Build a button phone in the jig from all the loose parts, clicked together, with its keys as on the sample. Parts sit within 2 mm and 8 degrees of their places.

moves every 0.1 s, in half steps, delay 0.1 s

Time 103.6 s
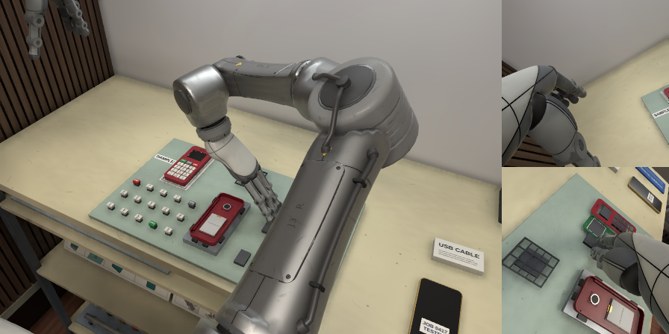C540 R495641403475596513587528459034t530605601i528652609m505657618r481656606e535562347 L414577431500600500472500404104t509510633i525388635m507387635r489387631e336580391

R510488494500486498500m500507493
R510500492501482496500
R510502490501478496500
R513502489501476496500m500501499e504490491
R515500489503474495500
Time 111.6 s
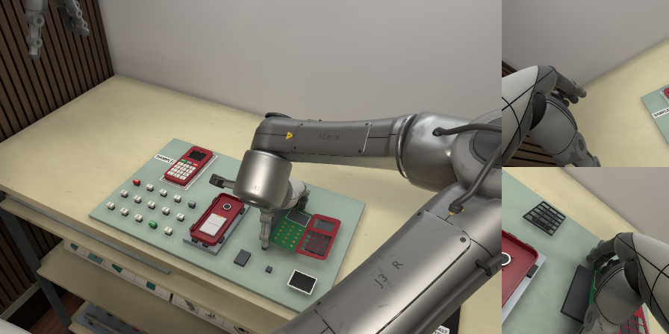C540 R517649388500600499548501588104t508486630i525617631m506618632r489615631e563558317 L414577431500600500472500404104t509510633i525388635m507387635r489387631e336580391

Rt499501500
Rt499501500
Rt499500500r500504498
Rt499500500m500499500
Rt499500500
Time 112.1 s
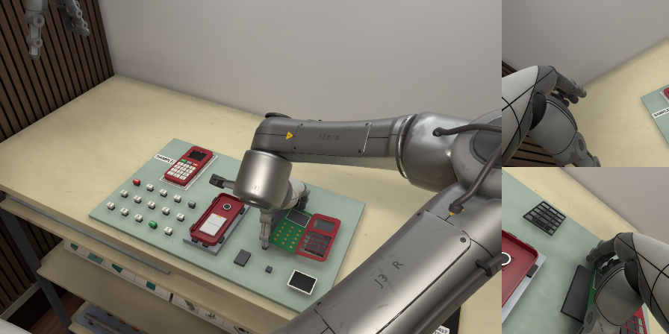C540 R517649388500600499548501588104t509487630i525617631m506619632r489617629e563558317 L414577431500600500472500404104t509510633i525388635m507387635r489387631e336580391

Rt499500500
hold
Rt499501500
R498498498t499500500i500501500m500501500r500501499
Rt499495498i500504498m500503498r500504497
Rt499491497i500507496m500507496r500507495
Rt499490496i500508495m500507495r500507496
Rm500505497
hold
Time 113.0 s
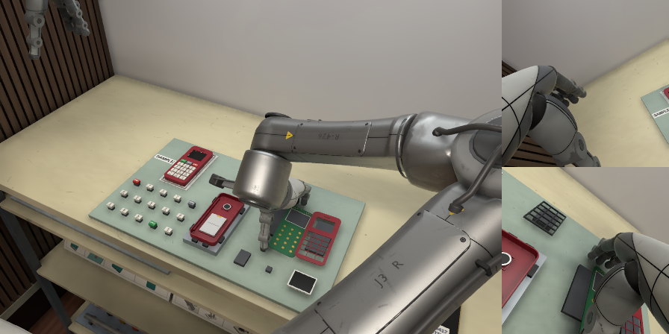C540 R517649388500600499548501588104t507479628i525623628m506624628r489625624e563558317 L414577431500600500472500404104t509510633i525388635m507387635r489387631e336580391

R500496498
hold
hold
R498498498
R501498494
R510498490500498500500
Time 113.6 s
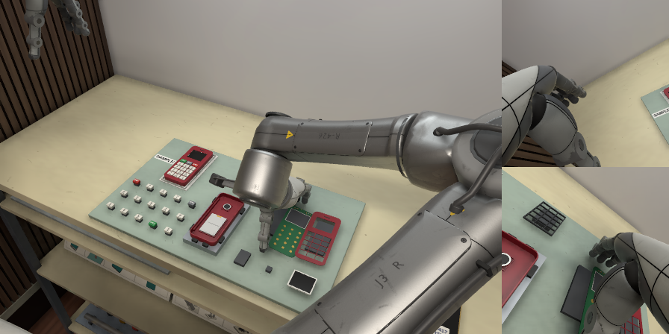C540 R517649388500600499548501588104t507476626i525626626m506626627r489627623e563557317 L414577431500600500472500404104t509510633i525388635m507387635r489387631e336580391

R517500488502496498500
R522500484502494498500
R520500484502494498500
R518500486
R510500490502498500500
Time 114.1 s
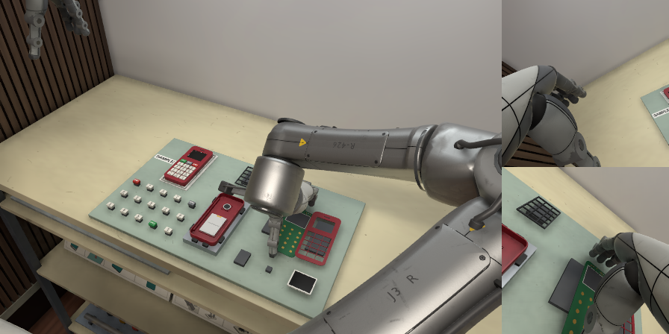C540 R522649385501600500544499590104t507476626i525626626m506626627r489627623e567558311 L414577431500600500472500404104t509510633i525388635m507387635r489387631e336580391

R507502497
R505502503
R505498507
R505496507
R505498507
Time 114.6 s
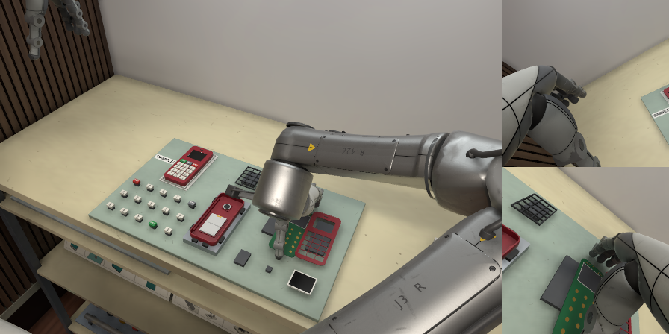C540 R524649385500600501543499590104t507476626i525626626m506626627r489627623e568559309 L414577431500600500472500404104t509510633i525388635m507387635r489387631e336580391

R505498507
R503498507
R503498505
R505500505
R505500503
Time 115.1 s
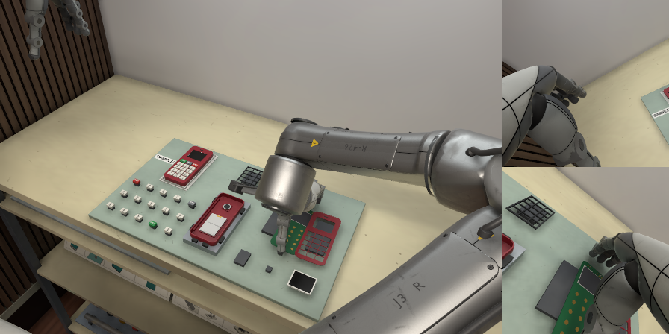C540 R525649388500600501543499590104t507476626i525626626m506626627r489627623e568559309 L414577431500600500472500404104t509510633i525388635m507387635r489387631e336580391

hold
hold
hold
R501500496
R502500492
R506500493
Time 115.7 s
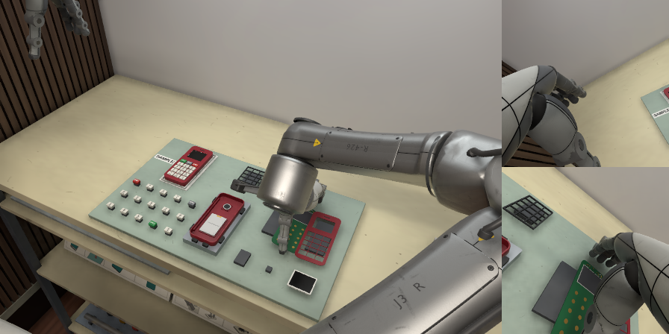C540 R526649388500600501543499590104t507476626i525626626m506626627r489627623e568560309 L414577431500600500472500404104t509510633i525388635m507387635r489387631e336580391

R507500495
R506500499
R503498503
R503498507
R501498506
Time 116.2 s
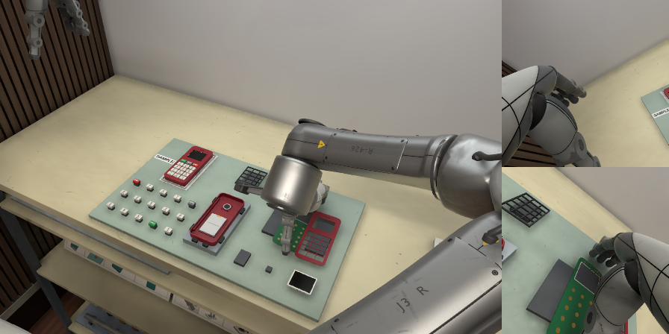C540 R527650388500600501543499590104t507476626i525626626m506626627r489627623e569560308 L414577431500600500472500404104t509510633i525388635m507387635r489387631e336580391

R501498504
R503498505
R503498507
R501498506
R501498506e493496511
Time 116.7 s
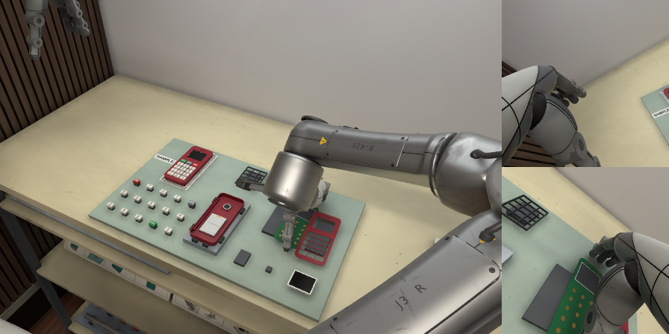C540 R528650390500600501543499590104t507476626i525626626m506626627r489627623e569560309 L414577431500600500472500404104t509510633i525388635m507387635r489387631e336580391

R501498506
hold
hold
hold
R502498500
R503498503
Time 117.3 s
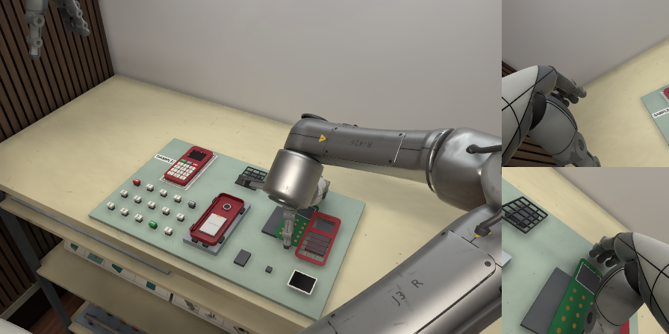C540 R528649392500600501543499590104t507476626i525626626m506626627r489627623e568560310 L414577431500600500472500404104t509510633i525388635m507387635r489387631e336579391

R503500505
R502498502
R498492498
R497484493
R499468496
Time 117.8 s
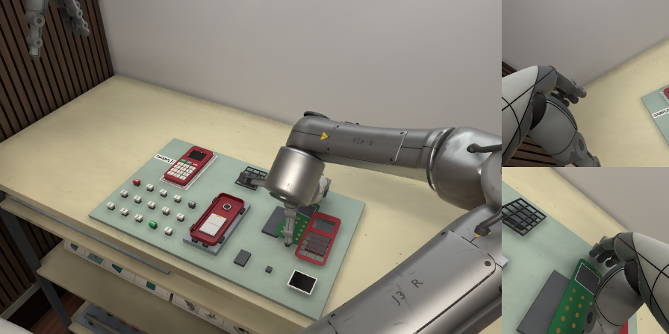C540 R528649392500600501543499590104t507476626i525626626m506626627r489627623e568560310 L414577431500600500472500404104t509510633i525388635m507387635r489387631e336579391

R500454500
R502466502500506500500
R502488502500514502500
R502498502502518502500
R502500502502522502500
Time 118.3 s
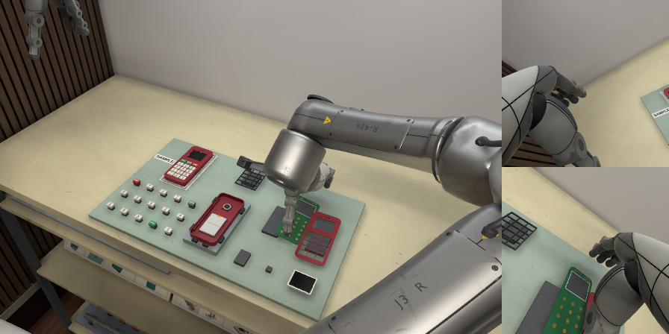C540 R529642393499600501549499587104t507476626i525626626m506626627r489627623e567557308 L414577431500600500472500404104t509510633i525388635m507387635r489387631e336579391

R503498503501524504500
R503498503501524504500
R503498503502526502500e484496523
R503496503503528503500
R503496505503530505500
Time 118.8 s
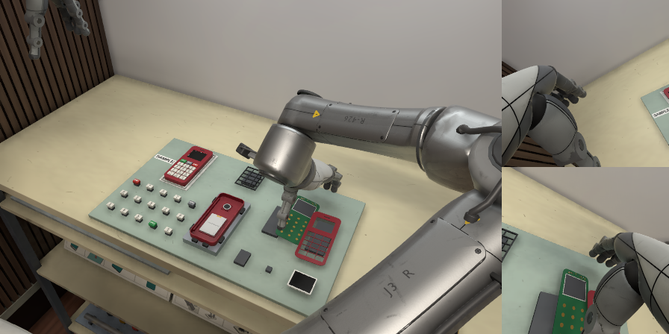C540 R530642394496600503569500573104t507476626i525626626m506626627r489627623e565556313 L414577431500600500472500404104t509510633i525388635m507387635r489387631e336580391

R503496505501530504500
R505496505501532504500
R505498505503534505500
R505498505503534505500
R505496505503534505500
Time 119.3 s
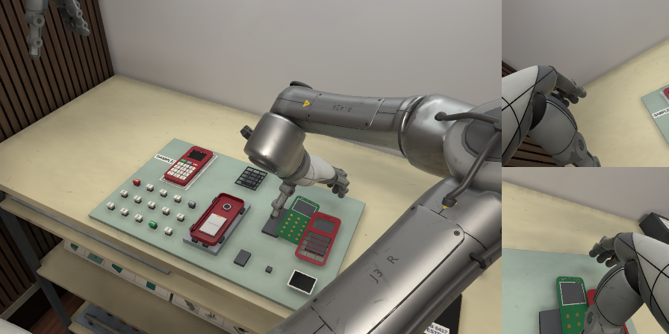C540 R531641396493599507588503548104t507476626i525626626m506626627r489627623e561557318 L414577431500600500472500404104t509510633i525388635m507387635r489387631e336580391

R503496505501532504500e480498526
R502498502501534504500
R503496505503534505500
R505496505503534505500
R505498503501532504500
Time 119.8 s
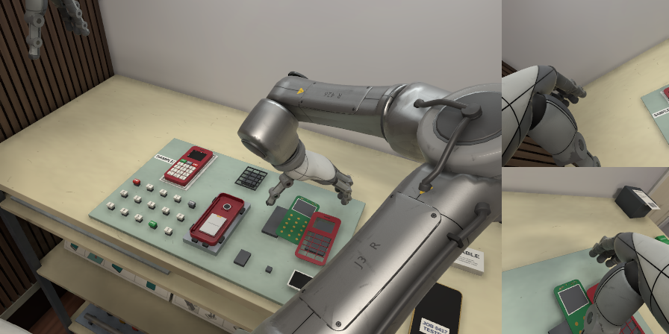C540 R532641398491599512598507517104t507476626i525626626m506626627r489627623e557556324 L414577431500600500472500404104t509510633i525388635m507387635r489387631e336580391

R505498503503532505500
R505496503503532505500
R505496503501532504500
R503498503501530504500
R502498502503528505500
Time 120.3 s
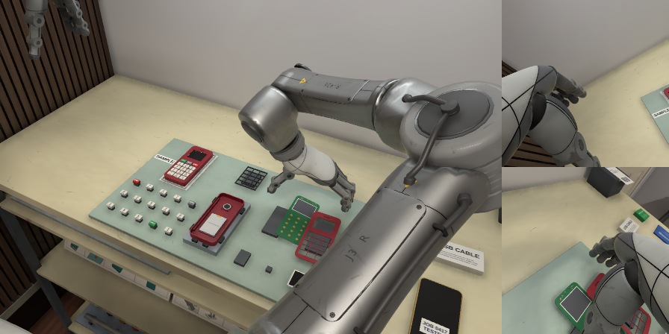C540 R534640399491598517598511486104t507476626i525626626m506626627r489627623e555558328 L414577431500600500472500404104t509510633i525388635m507387635r489387631e336580391

R502498502503526505500
R503496503502526502500
R504498501502524502500
R504498501501520504500
R504498501501518504500
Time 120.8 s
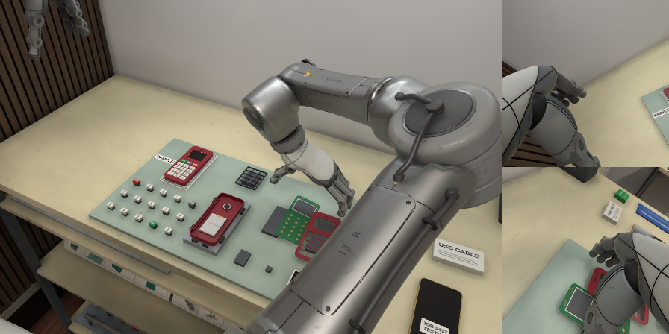C540 R535640400492598521592515463104t507476626i525626626m506626627r489627623e553560331 L414577431500600500472500404104t509510633i525388635m507387635r489387631e336580391

R504498501502516502500
R500498500502510500500
R500498498
hold
hold
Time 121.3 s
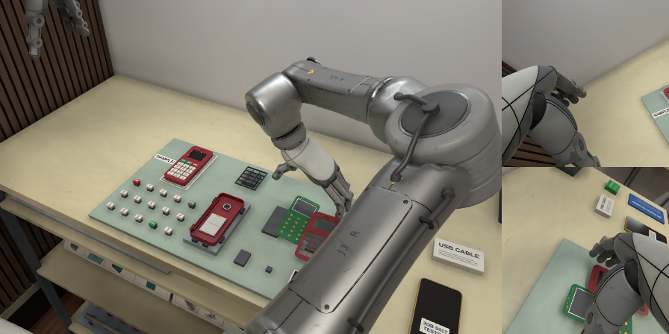C540 R535640401493597522587517454104t507476626i525626626m506626627r489627623e553561332 L414577431500600500472500404104t509510633i525388635m507387635r489387631e336580391

hold
Rt500501501i499498502m500492502r500498500
Rt501505503i496494505m499468500r499475504
Rt501511506i493489507m499432479r499436491
Rt501512506i493488506m500433457r500424463
Rt501509504m501458457r501446447
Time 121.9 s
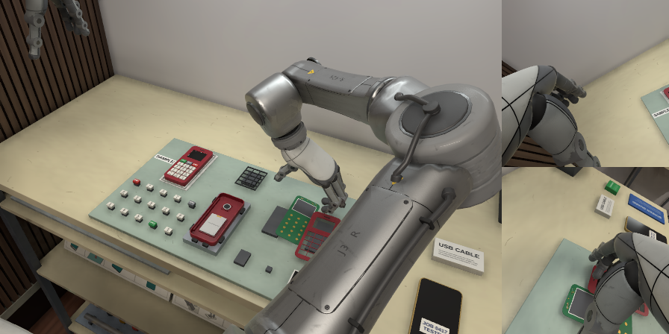C540 R535640401493597522588517455097t508483630i519619632m505573618r488579623e553561332 L414577431500600500472500404104t509510633i525388635m507387635r489387631e336580391

Rm501487474r502479463
Rm501497491
Ri500499500m500499496r501500494
Rt500502501i500498501r500501494
R498502498t501505501i500495501m500500499
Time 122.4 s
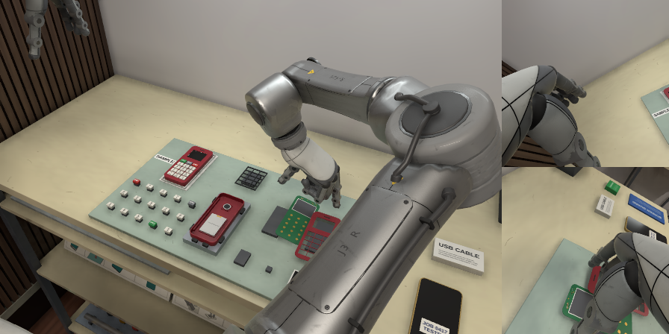C540 R535640401493597522588517455073t509490633i517612634m506547581r490543574e553561332 L414577431500600500472500404104t509510633i525388635m507387635r489387631e336580391

R498504500t501508501i499492501
R500506500t502510501i500490501
R500506498t501508500i500490500
R498506498i500490499
R498506498t501502498i500490495
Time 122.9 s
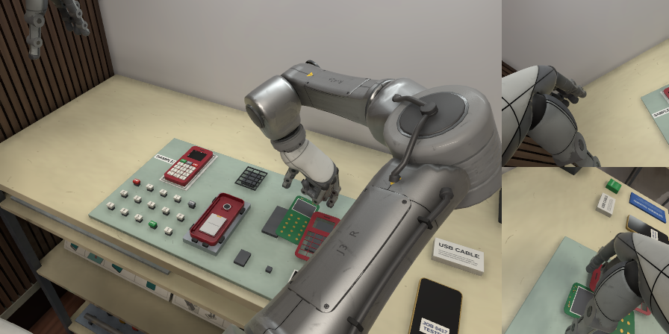C540 R535642401493597522588517455054t511502635i516598636m507547580r489544571e553562333 L414577431500600500472500404104t509510633i525388635m507387635r489387631e336580391

R500508498t501505499i500490492
R500510498t502508496i500495495
R500510498t502510493i500496495
R501508496t502506495e494502507
R499508496t501505495i500498497
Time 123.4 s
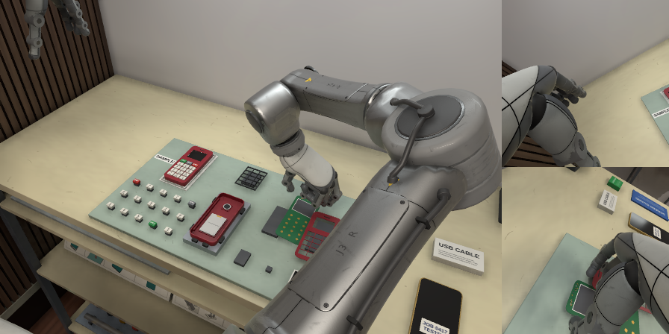C540 R535645401493597522588517455038t513513629i516586627m507547580r489544571e553563334 L414577431500600500472500404104t509510633i525388635m507387635r489387631e336580391

R498508498t500503499i500498500
R500510498t500506500i500495500m500500497r500500498
R502506498t500501499i500500499m500500501r500499500
R501502496t500501500i500499499m500500501
Rt500503499i501497499m500500498r500500498
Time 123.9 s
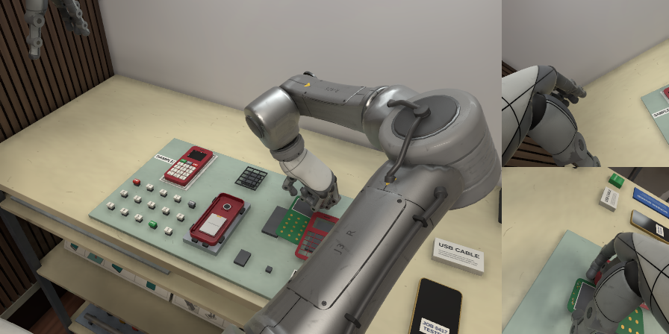C540 R535647401493597522588517455031t514517626i516582625m507547580r489543570e553564334 L414577431500600500472500404104t509510633i525388635m507387635r489387631e336580391

Rt500500499i500501500m501500500r500500501
Rt500499498i500503500m500500501
Rm500500502r500500502
hold
hold
R500500500
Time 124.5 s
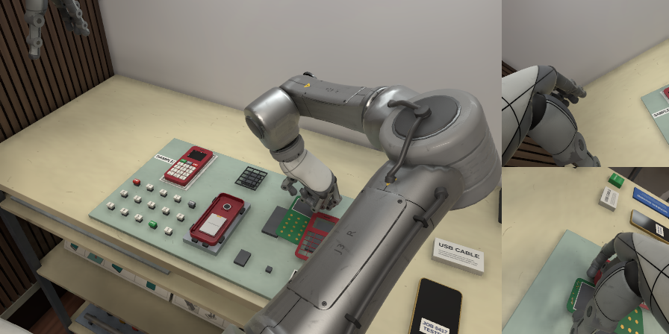C540 R535647401493597522588517455033t514517624i517585625m507547580r489543571e553564334 L414577431500600500472500404104t509510633i525388635m507387635r489387631e336580391

R500504500
R502506498500498500500
R502508498
R500506498
R498504498
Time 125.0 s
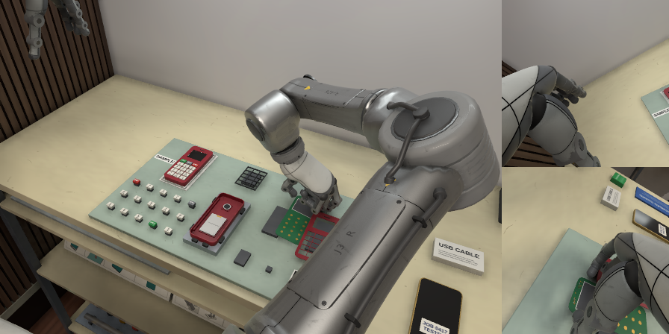C540 R535649401493597522588517455033t514517624i517585625m507547580r489543571e553565335 L414577431500600500472500404104t509510633i525388635m507387635r489387631e336580391

R498502498
R500502498
hold
R500500498
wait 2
Ri499500501
R498502498
hold
R497504497
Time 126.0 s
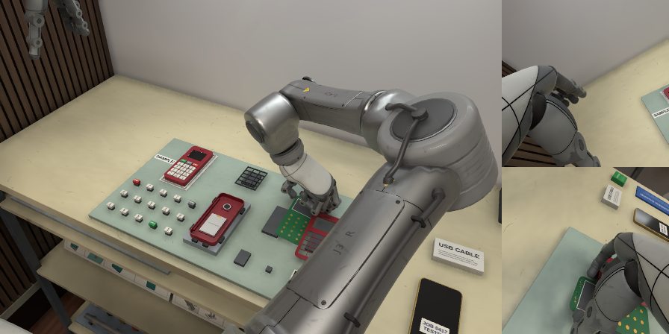C540 R535649401493597522588516455033t514517624i516585625m507547580r489543571e553565335 L414577431500600500472500404104t509510633i525388635m507387635r489387631e336580391

Rt501501498i500498498
Rt501505498i500495498
R498504498t500503500i500497500m500500499r500500499
Rt500505500i501495500m500500496r500500497
R500500498
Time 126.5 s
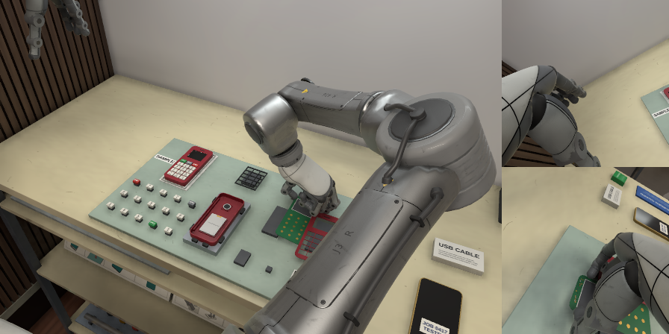C540 R535650401493597522588516455028t515520623i516582624m507547580r489543571e553565335 L414577431500600500472500404104t509510633i525388635m507387635r489387631e336580391

Rt500504498i500495498m500500496r500500497
Rt500504498m500500497r500500497
Rt500504498m500500497r500500497
Rt500504499i501495499m500500497r500500497
Rt500504499m500500497r500501497
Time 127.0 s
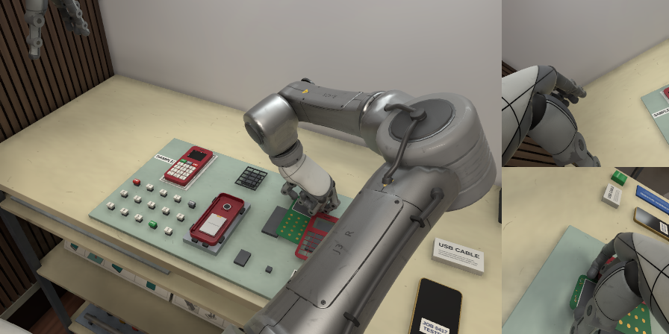C540 R535650401493597522588516455028t515520622i517581623m507547574r489543566e553566335 L414577431500600500472500404104t509510633i525388635m507387635r489387631e336580391

hold
Rt500505499m500501497r500501498
hold
Rt500505499r500501499
hold
hold
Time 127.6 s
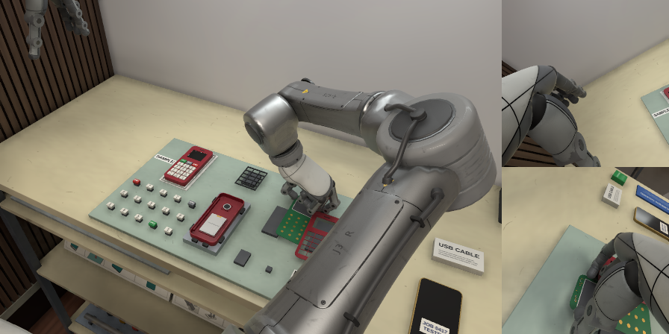C540 R535650401493597522588517455028t515520622i517581623m507548569r489545562e553566335 L414577431500600500472500404104t509510633i525388635m507387635r489387631e336580391

R498498500
R494498501
R492498500
R492496500
R494496501
R496496501
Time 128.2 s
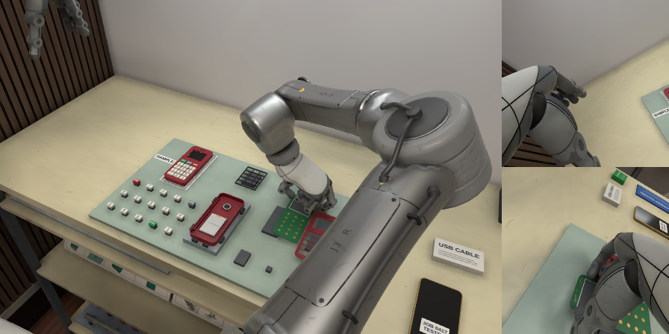C540 R533650402493597522588517455028t515520622i517581623m507548569r489545562e552566336 L414577431500600500472500404104t509510633i525388635m507387635r489387631e336580391

R494498501
R492498500498500498500
R490496500497500495500
R487496501497500493500
R485496501497500493500
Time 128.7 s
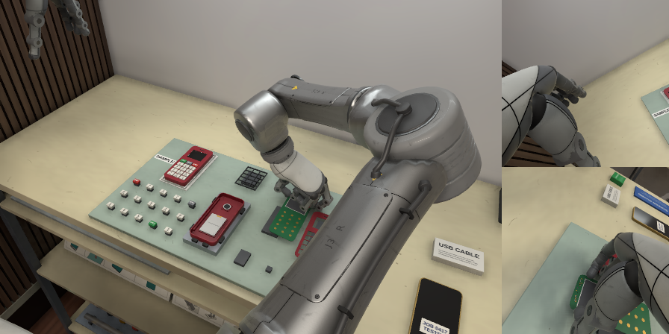C540 R531649402495598521588514455028t515520622i517581623m507548569r489545562e550565338 L414577431500600500472500404104t509510633i525388635m507387635r489387631e336580391

R485496501497502493500
R485494501497502493500
R484496500497500493500
R485496501497500493500
R488496499497500493500
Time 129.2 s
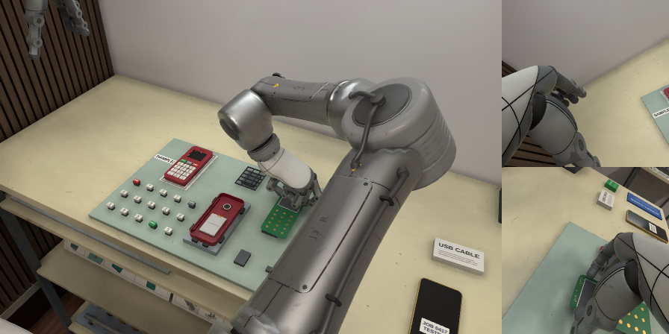C540 R527649403502598518589507454028t515520622i517581623m507548569r489545562e544565342 L414577431500600500472500404104t509510633i525388635m507387635r489387631e336580391

R490496500497500495500
R492496500497500495500
hold
hold
R500500498
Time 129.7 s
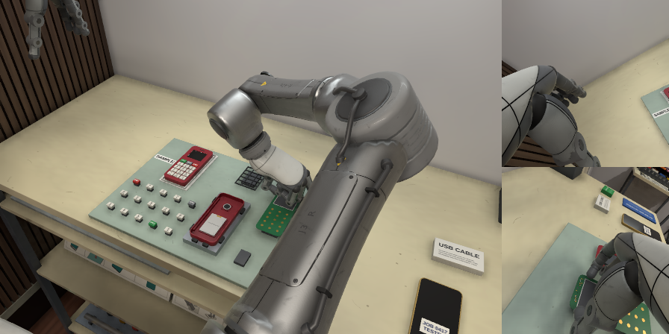C540 R525648404506599516589502454028t515520622i517581623m507548569r489545562e540565345 L414577431500600500472500404104t509510633i525388635m507387635r489387631e336580391

hold
R500498498
R497494497
R495488497
R491486496502502500500
R489484493
R491484494500500498500
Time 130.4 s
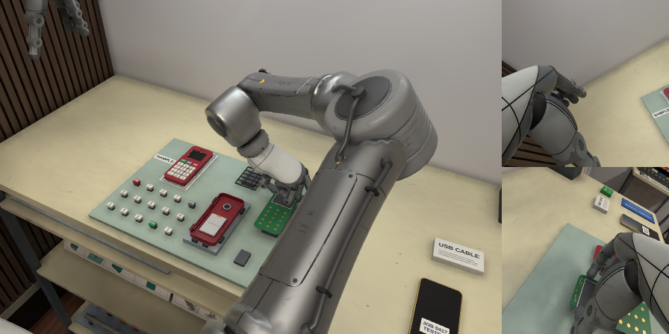C540 R523646404506598517589503454028t515520622i517581623m507548569r489545562e540564345 L414577431500600500472500404104t509510633i525388635m507387635r489387631e336580391

R493486496
R487492495
R481496494502500500500
R475498492
R471498493
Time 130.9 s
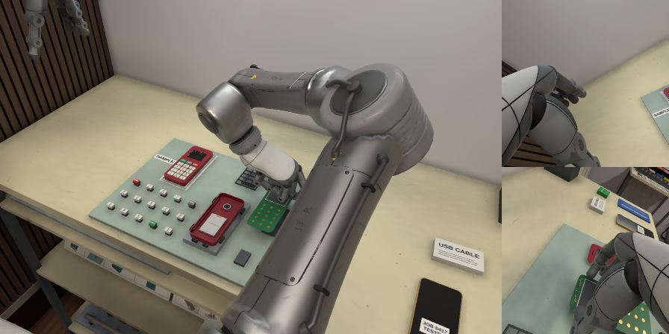C540 R520644403507598517589502454028t515520622i517581623m507548569r489545562e538562345 L414577431500600500472500404104t509510633i525388635m507387635r489387631e336580391

R467498492
R465498490502500498500
R461500489
R459498491
R461498491e472498514
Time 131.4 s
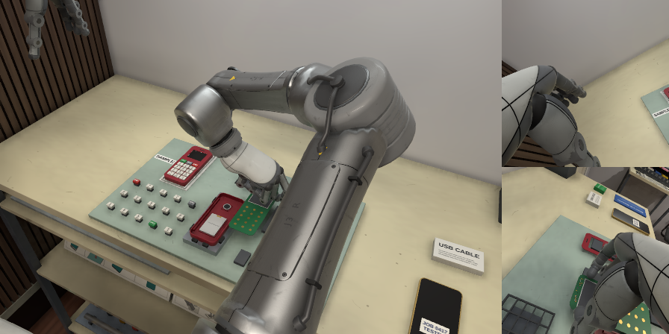C540 R510644401507598519589502454028t515520622i517581623m507548569r489545562e533562348 L414577431500600500472500404104t509510633i525388635m507387635r489387631e336580391

R461498491
R463498492502500500500
R465498490
R469498491502500500500
R473498492
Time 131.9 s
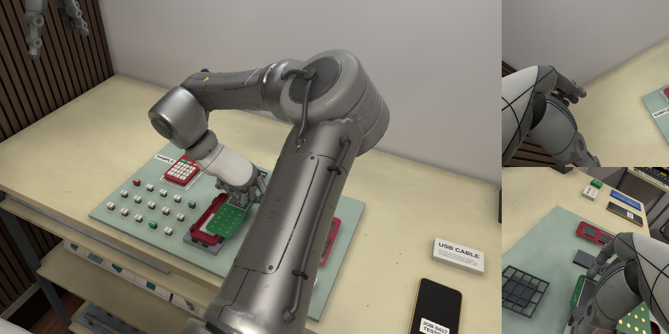C540 R499644399508598519589502454028t515520622i517581623m507548569r489545562e526561351 L414577431500600500472500404104t509510633i525388635m507387635r489387631e336580391

R476498490
R479498491
R489500495500500500500
R498502498
hold
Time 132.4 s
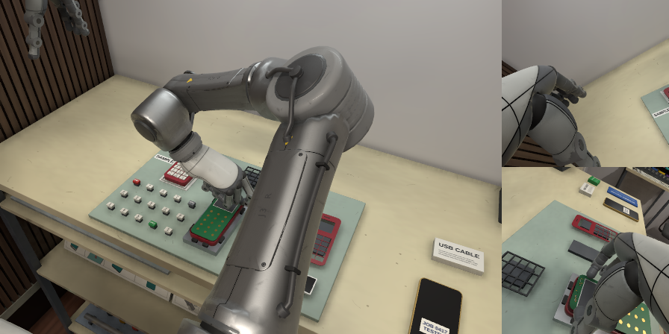C540 R493644398508598520589502454028t515520622i517581623m507548569r489545562e523561353 L414577431500600500472500404104t509510633i525388635m507387635r489387631e336580391

R501500496
hold
hold
R502498498
R502498500
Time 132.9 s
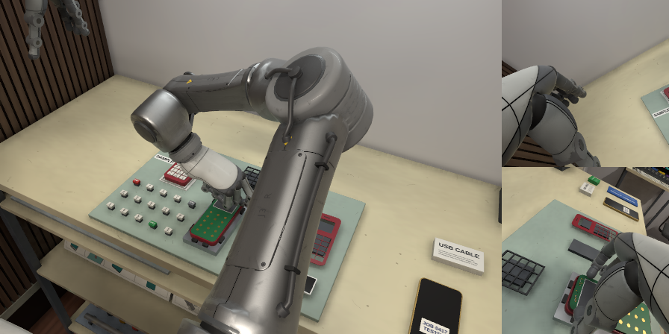C540 R493644398508598520589502454028t515520622i517581623m507548569r489545562e523561353 L414577431500600500472500404104t509510633i525388635m507387635r489387631e336580391

hold
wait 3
R500500498
hold
R499500496
R501500496
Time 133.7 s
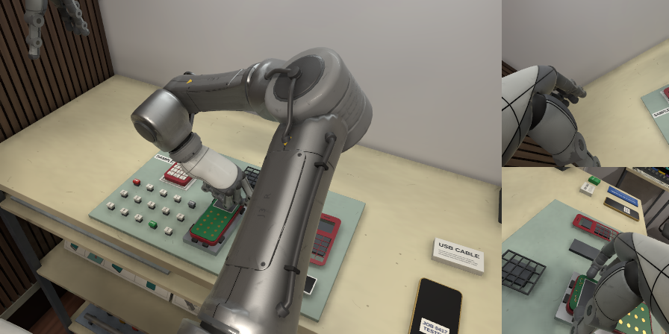C540 R493644398508598520589502454028t515520622i517581623m507548569r489545562e523562353 L414577431500600500472500404104t509510633i525388635m507387635r489387631e336580391

hold
hold
R500498498
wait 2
R503500497
hold
